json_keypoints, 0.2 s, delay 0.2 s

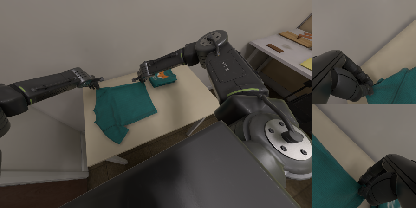R 628 -174 69, 4 0 -100, 100 -4 4, 0, tips 11 39 102, 18 47 106, 3 49 106, -11 40 102, -24 42 92. L 683 101 97, 4 0 -100, -100 4 -4, 0, tips 12 -32 105, 18 -42 105, 5 -41 106, -11 -38 102, -24 -40 92. Base. Camera 118 -31 599, 48 -24 -84, -44 -90 0
{"right": {"points": [623.2, -174.4, 189.0, 617.7, -174.0, 68.7, 637.7, -174.8, 69.5], "thumb": [10.6, 39.3, 101.6], "index": [17.9, 46.9, 105.8], "middle": [3.3, 48.7, 106.3], "ring": [-10.6, 40.2, 102.4], "little": [-23.6, 42.0, 92.1]}, "left": {"points": [677.7, 101.0, 216.6, 672.6, 101.0, 96.3, 692.6, 100.2, 97.1], "thumb": [11.9, -31.8, 104.9], "index": [18.0, -41.9, 105.4], "middle": [4.8, -40.6, 106.1], "ring": [-10.7, -38.2, 102.4], "little": [-23.5, -40.1, 92.0]}, "base": [0.0, 0.0, 0.000]}

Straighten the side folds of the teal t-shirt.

{"right": {"points": [613.4, -174.5, 183.4, 616.2, -174.4, 63.1, 636.1, -175.1, 65.2], "thumb": [16.7, 65.1, 85.7], "index": [16.2, 27.4, 96.3], "middle": [4.1, 36.2, 100.4], "little": [-23.5, 42.8, 92.1]}, "left": {"points": [646.1, 101.1, 223.0, 648.5, 101.2, 102.6, 668.3, 100.4, 104.6], "thumb": [17.9, -67.5, 84.2], "index": [15.3, -21.3, 95.6], "middle": [4.0, -29.7, 99.8], "ring": [-10.7, -38.1, 102.4], "little": [-23.4, -40.9, 91.9]}}
